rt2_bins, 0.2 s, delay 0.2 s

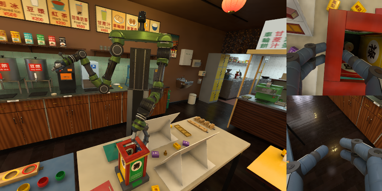R 268 -682 571, 9 -82 -56, -99 -10 0, 20, tips 0 -19 146, 12 18 146, -12 18 146. L 672 43 222, 24 17 -95, 51 -86 -3, 21, tips 0 19 145, 12 -20 146, -12 -20 145. Base. Camera 1263 14 722, -95 3 -31, 1 100 7

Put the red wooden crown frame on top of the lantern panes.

0 128 128 128 128 128 128 216 128 128 128 128 128 128 128 128 128 128 128 128 128 128 128 241 128 128 128 128 128 128 128 128 128 128 128 128
